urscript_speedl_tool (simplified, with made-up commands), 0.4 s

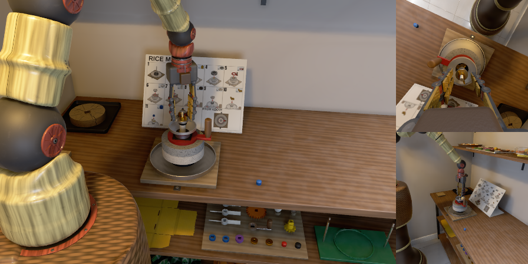R -47 631 1095, 0 100 -1, -95 0 -32, 48. Base. Camera 840, 1 54 84, 100 -1 0

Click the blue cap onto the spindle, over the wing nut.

speedl(in_tool([0.009, -0.011, -0.080, 0.00, 0.00, 0.00]), a=5)
rq_move(177)
set_base([0.000, 0.000, 0.000])
